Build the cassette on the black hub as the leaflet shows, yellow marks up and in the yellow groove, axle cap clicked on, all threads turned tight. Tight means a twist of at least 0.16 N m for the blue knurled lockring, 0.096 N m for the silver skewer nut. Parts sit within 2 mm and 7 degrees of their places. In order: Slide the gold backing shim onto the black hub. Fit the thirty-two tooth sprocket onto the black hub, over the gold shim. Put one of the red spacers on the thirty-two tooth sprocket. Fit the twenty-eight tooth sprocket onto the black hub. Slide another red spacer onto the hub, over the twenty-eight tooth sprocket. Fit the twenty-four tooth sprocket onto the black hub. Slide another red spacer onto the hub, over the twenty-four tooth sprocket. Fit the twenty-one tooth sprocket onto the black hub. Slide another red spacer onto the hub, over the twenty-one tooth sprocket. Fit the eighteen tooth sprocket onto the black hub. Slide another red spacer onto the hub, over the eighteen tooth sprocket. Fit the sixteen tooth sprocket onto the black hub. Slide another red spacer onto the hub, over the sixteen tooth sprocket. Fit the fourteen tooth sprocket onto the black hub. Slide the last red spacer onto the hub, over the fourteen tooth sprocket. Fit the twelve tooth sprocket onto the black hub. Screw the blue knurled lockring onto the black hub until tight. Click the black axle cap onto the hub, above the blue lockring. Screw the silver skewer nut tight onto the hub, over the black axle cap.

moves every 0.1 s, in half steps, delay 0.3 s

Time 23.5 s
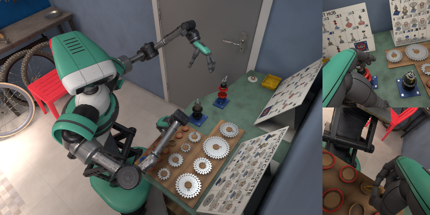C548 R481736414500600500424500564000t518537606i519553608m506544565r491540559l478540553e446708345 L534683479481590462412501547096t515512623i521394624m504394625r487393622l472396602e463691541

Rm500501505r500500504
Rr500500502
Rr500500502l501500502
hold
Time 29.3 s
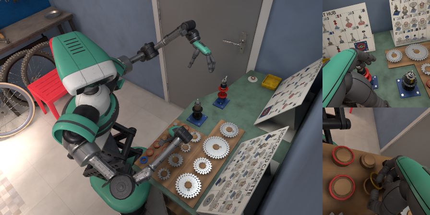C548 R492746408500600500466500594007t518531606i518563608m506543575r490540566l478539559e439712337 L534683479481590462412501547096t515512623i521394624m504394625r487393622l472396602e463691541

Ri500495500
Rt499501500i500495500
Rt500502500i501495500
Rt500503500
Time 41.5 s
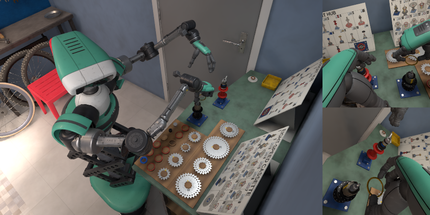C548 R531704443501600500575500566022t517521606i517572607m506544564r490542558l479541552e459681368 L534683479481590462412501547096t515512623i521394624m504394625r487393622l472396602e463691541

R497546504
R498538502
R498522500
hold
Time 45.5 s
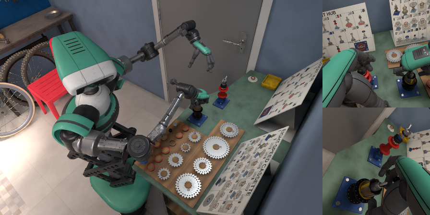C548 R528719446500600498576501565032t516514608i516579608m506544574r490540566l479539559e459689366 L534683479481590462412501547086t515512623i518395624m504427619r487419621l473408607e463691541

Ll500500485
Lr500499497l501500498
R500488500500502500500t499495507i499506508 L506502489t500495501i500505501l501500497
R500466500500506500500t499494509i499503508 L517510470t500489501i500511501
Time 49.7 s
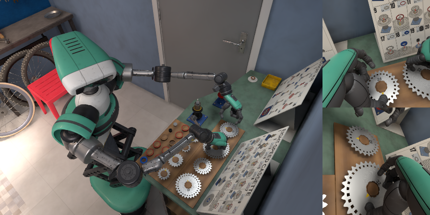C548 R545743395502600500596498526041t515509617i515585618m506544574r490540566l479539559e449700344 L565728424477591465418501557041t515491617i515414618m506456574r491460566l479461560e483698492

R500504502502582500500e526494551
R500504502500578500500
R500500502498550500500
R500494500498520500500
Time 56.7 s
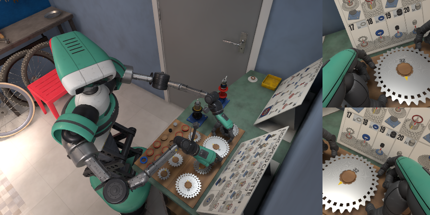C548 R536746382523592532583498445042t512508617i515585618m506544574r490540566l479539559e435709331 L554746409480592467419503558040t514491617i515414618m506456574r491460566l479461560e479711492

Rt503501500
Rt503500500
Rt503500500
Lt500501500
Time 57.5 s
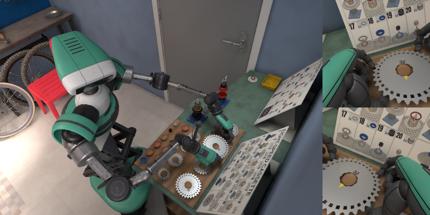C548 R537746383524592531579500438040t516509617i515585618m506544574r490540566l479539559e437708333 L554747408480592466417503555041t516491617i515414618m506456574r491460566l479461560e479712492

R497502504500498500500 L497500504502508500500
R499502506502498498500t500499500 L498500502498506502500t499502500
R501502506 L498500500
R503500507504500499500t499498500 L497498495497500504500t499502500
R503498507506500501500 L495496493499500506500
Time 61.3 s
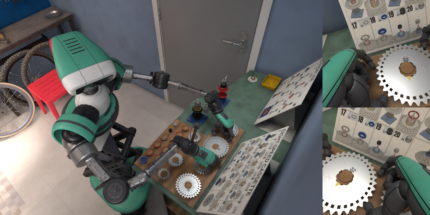C548 R535746381523592532581500441041t516508617i515585618m506544574r490540566l479539559e435708331 L555746410481592466417503556041t515492617i515414618m506456574r491460566l479461560e479711494

R500478500 L500478502t503500500
hold
L500500500
hold
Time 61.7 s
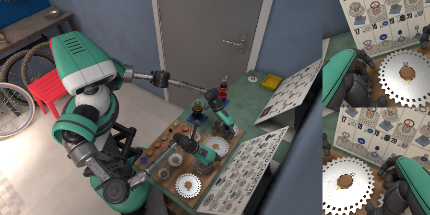C548 R535741381523592531581500441041t513508617i515585618m506544574r490540566l479539559e435707331 L555741410481592466417504556041t513492617i515414618m506456574r491460566l479461560e480709494

L498496500
L498476502
L499454504
L496428513500498500500
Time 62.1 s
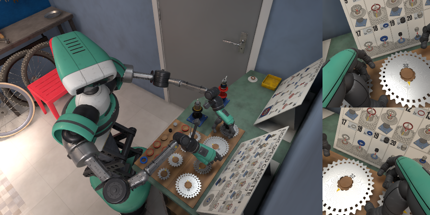C548 R536740381523592531581500441041t515509617i515585618m506544574r490540566l479539559e435706331 L555740411481592466417503556042t515492617i515414618m506456574r491460566l479461560e480709494

L491414527
L486406544500496502500e505466541
L480414558e499470553
L476424571500496502500
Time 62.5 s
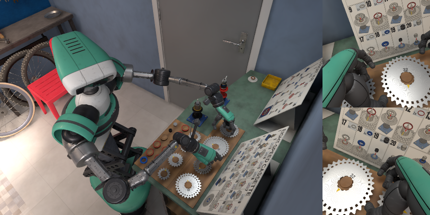C548 R536740381523592531581500441041t515509617i515585618m506544574r490540566l479539559e435706331 L555732412481592466417503556042t515492617i515414618m506456574r491460566l479461560e481706496

L474432581500496502500
L474438585
L472440584500498502500
L471442586499498504500
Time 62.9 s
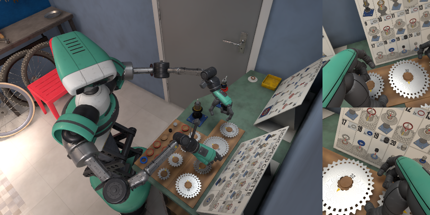C548 R536740381523592531581500441041t515509617i515585618m506544574r490540566l479539559e435706331 L552716421481592465416503554042t515492617i515414618m506456574r491460566l479461560e480700506

L471444586499498504500
L473448591500498502500
L470454592500496502500e470482560
L470464596e463484563
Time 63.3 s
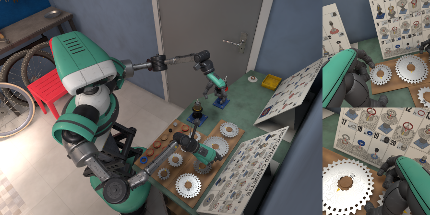C548 R536740381523592531581500441041t515509617i515585618m506544574r490540566l479539559e435706331 L546701440481591464414503551042t515492617i515414618m506456574r491460566l479461560e477698519

L469470598502498502500
L470480596502498502500
L471486588500498502500
L478494569
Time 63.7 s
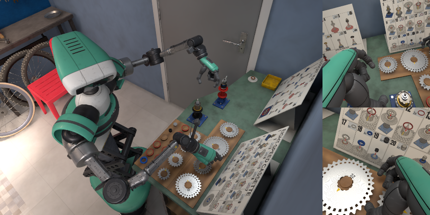C548 R536740381523592531581500441041t515509617i515585618m506544574r490540566l479539559e435706331 L541693456482591463413502549042t515492617i515414618m506456574r491460566l479461560e470695532

L486498548500500502500
L492500523
L497500508
hold
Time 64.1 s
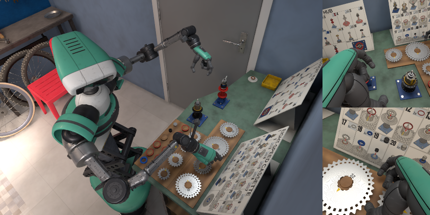C548 R536740381523592531581500441041t515509617i515585618m506544574r490540566l479539559e435706331 L534689477482591462412502547042t515492617i515414618m506456574r491460566l479461560e462693542

hold
R498494502t500498502i500503504
R498490502t500494506i500509507
R500492500t500487507i500514507
Rt500486504i500511503
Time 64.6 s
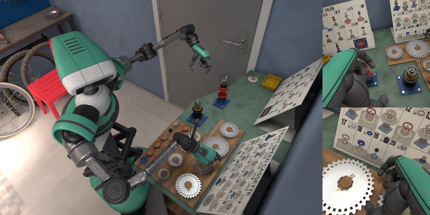C548 R536740381523592531581500441041t515509617i515585618m506544574r490540566l479539559e435706331 L533689480481591463412501547042t515492617i515414618m506456574r491460566l479461560e460693544

Rt502487500i501510499
Rt500492498
Rt500495499i500506498
hold
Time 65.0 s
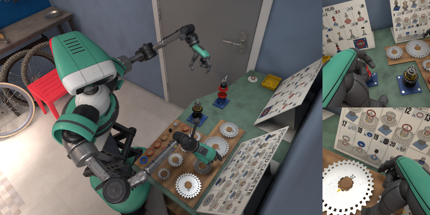C548 R536738381523592531581500441061t515496624i515600625m506544574r490540566l479539559e436706331 L533689480481591463412501547042t515492617i515414618m506456574r491460566l479461560e460693544

hold
hold
hold
hold
hold
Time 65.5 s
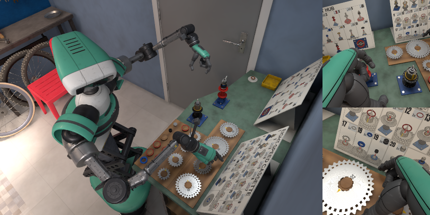C548 R536738381523592531581500441072t515487623i515604624m506544574r490540566l479539559e436706331 L533689480481591463412501547042t515492617i515414618m506456574r491460566l479461560e460693544

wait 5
R501484508493502505500t500504501i500496501e517482509
R505472519486504510500t500505501
R511474540477504516500t500505501
R514488559472504522500t500505501i500499500
R518494572470506523500t500509502i500496501m500500498r500500498l500500498
R518496572470506521500t500502501i500505499m500499500r500500499l500500501
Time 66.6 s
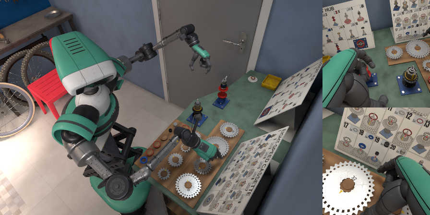C548 R536735383519595525580500439064t515492624i515597626m506544574r490540566l479539559e439703333 L533689480481591463412501547042t515492617i515414618m506456574r491460566l479461560e460693544

R513500557477504516500t500498499i500506498m500500501r500500501l500500501
R506504536484504511500t500496499m500500501r500500501l500500501
R504502515491502505500
R501500504
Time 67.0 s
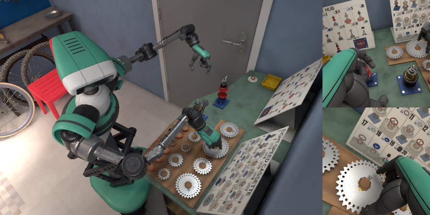C548 R539735396504600505577500437058t515497625i515596627m506543574r490540565l479539559e453698351 L533689480481591463412501547042t515492617i515414618m506456574r491460566l479461560e460693544

R500500500500500500500
hold
hold
R498508500497500495500
R498516500491498490500
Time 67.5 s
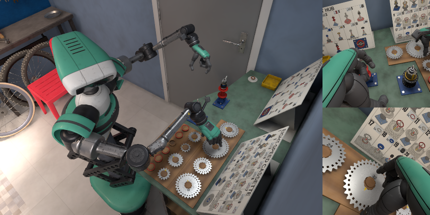C548 R540735399500600500577500436060t515494624i515595627m506544574r490540566l479539560e456696359 L533689480481591463412501547042t515492617i515414618m506456574r491460566l479461560e460693544

R498516502493498491500
R498510502497500495500
R498508500
R500510500e500498500
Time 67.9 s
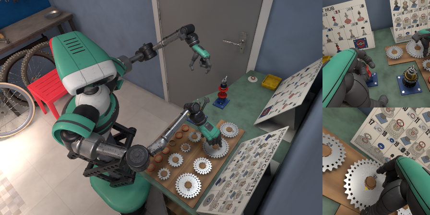C548 R540737399503600497577496436060t515494624i515595627m506544574r490540566l479539560e456697359 L533689480481591463412501547042t515492617i515414618m506456574r491460566l479461560e460693544

R500510500
R500508500
R500508500
R500508502
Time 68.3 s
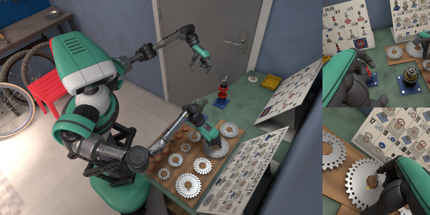C548 R540739399505600496577493436060t515494624i515595627m506544574r490540566l479539560e456698359 L533689480481591463412501547042t515492617i515414618m506456574r491460566l479461560e460693544

R500508500
R500506500
R501502496
R503500496
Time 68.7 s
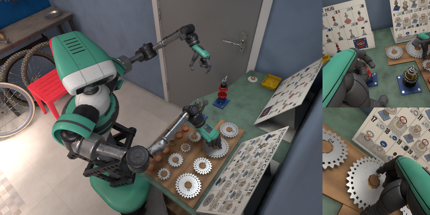C548 R540741399505600496577493436060t515494624i515595627m506544574r490540566l479539560e456698359 L533689480481591463412501547042t515492617i515414618m506456574r491460566l479461560e460693544

R505500497
R505500497
R503498496
R503498496t500503501i500503499
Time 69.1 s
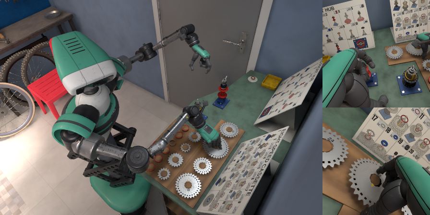C548 R540742399505600496577493436060t515494624i515595627m506544574r490540566l479539560e456699359 L533689480481591463412501547042t515492617i515414618m506456574r491460566l479461560e460693544

R502496498t500508501i500498500m500500497r500500498l500500498
R500492500t500510502i500496501r500500497l501500497
R498488502t500507501i499500500m500500497r500500497
R496486501t500503500i500502499m500500497r500500497l501501497
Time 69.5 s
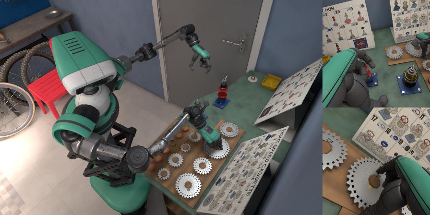C548 R541742398505600496577493436060t515494625i515595627m506544574r490540566l479539560e456699359 L533689480481591463412501547042t515492617i515414618m506456574r491460566l479461560e460693544

R498482502t500491498i500509498m500500503r500500502l500500502
R498476502r500500502l500500502
R498472502r500501503
R498474502r500500502l500500502
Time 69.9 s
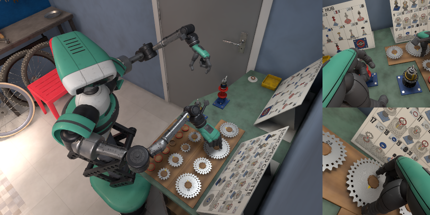C548 R541740398505600496577493436050t515503626i515592627m506544571r490540563l479539556e456698359 L533689480481591463412501547042t515492617i515414618m506456574r491460566l479461560e460693544

R498482500
hold
hold
hold
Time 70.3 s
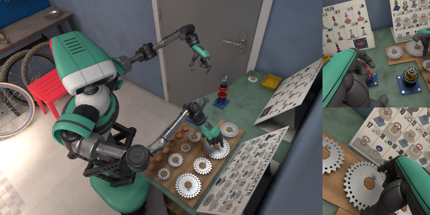C548 R540735399505600496577493436063t515494624i515600626m506544574r490540565l479539559e456696359 L533689480481591463412501547042t515492617i515414618m506456574r491460566l479461560e460693544

hold
Rt500498500i500502499
Rt500496500i500504499
Rt500495499i500505498
Rt500496499i500506498
hold
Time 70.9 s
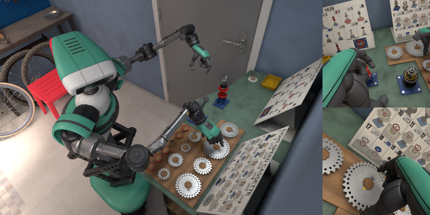C548 R540734399505600496577493436064t515492624i515599626m506544574r490540566l479539560e456696359 L533689480481591463412501547042t515492617i515414618m506456574r491460566l479461560e460693544

hold
hold
hold
R499500496502498498500t500505502i500494501 L508500479
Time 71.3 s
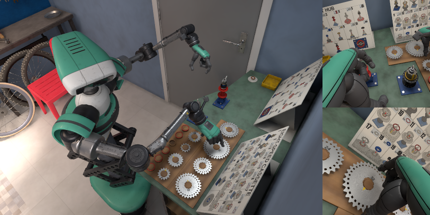C548 R540734399505600496577493436071t515488623i515603625m506544574r490540566l479539560e456696359 L533689480481591463412501547042t515492617i515414618m506456574r491460566l479461560e460693544

R498502489505498497500t500511502i500489501 L514502454
R496504485507498495500t500511501i500489500 L522506427502502500500
R497504483509498495500t500512500 L527510409502504500500
R495504483511498496500i500494492 L531520402
R493506479511498494500t500504497e482504462 L531530402500502498500
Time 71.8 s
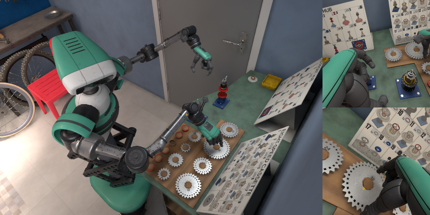C548 R540734398507600498577493437060t515494625i515593627m506544574r490540566l479539560e456696357 L535689474481591463412501548042t515492617i515414618m506456574r491460566l479461560e463694541

R492506474511496494500t500503497 L530538406500502498500
R492504474513496494500t500504494i500501499 L528546407500504498500
R492506474515496494500t500506501i500495500m500500499r500500499l500500499 L527556411500504498500e525512447
R494508475515496492500t500499500i500500499m501500500r500500499 L527562413500504498500
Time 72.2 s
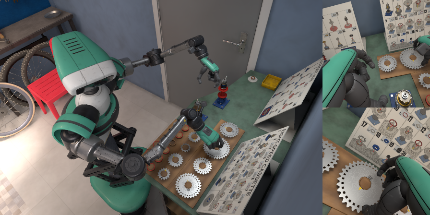C548 R539736394511599505578495438045t515505624i515585619m506544574r490540566l479539560e452698350 L541694454480591464413500550042t515492617i515414618m506456574r491460566l479461560e472695529

R494508473513496492500t500500496m500500501r500501500 L526564417
R492506472513498492500t500505497i500498500m500500499r500500499 L526564417500502498500
R492506474513498494500t499500496i500501500m499500500r500500501l501500501 L526564417500502498500
R493506479513496494500t499499498 L526566419500504498500
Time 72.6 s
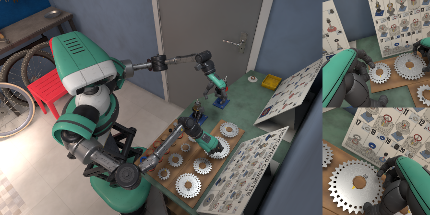C548 R538737389515598515580497440041t516508622i515583618m507544574r490540566l478539559e447701342 L547705436479592466415500553042t515492617i515414618m506456574r491460566l479461560e478697517

R493506479511496494500m500500501 L524572429
R493506479511498494500 L520578441500502498500
R495504483509498495500 L513580458500502498500
R496502489507498497500 L509578471
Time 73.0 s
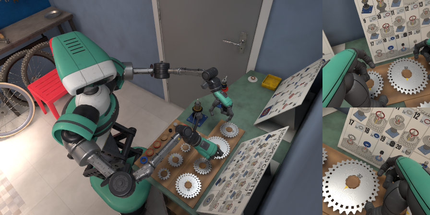C548 R537738385519595523581498441040t515509618i515584618m506544574r490540566l479539560e441703335 L552717421478592467416500555042t515492617i515414618m506456574r491460566l479461560e481700503

R497502493505498497500 L506568487
R497502493505500497500 L503548496498500500500
R499500494 L500526500
hold
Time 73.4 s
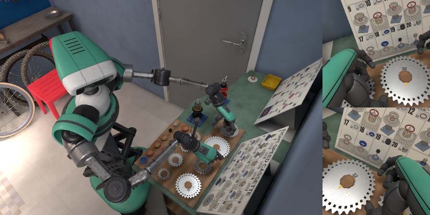C548 R536739381522593530582499442041t515508617i515585618m506544575r490540567l479539560e437705331 L555735410478592468417500556042t515492617i515414618m506456574r491460566l479461560e481705493

L500500500500500498500
hold
R500502500 L500502502
R500514500 L498514502
